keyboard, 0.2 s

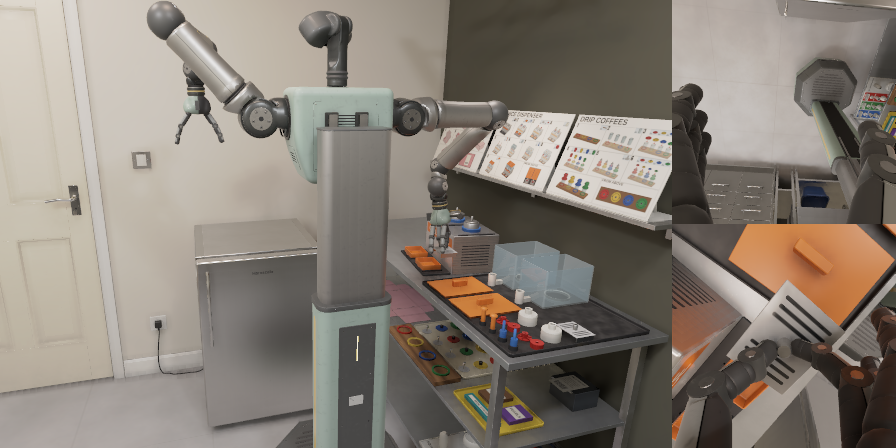R 432 577 1754, 16 98 -12, -55 -1 -83, 9, tips 0 -14 145, 23 78 145, 0 12 146, -23 77 145. L -480 164 1669, 0 100 0, 96 0 30, 126, tips 0 76 145, 23 -74 147, 0 -74 147, -23 -74 147. Base. Camera 728, 0 27 96, 100 -1 0

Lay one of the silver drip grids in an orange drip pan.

R> a13 f7 w44 x9
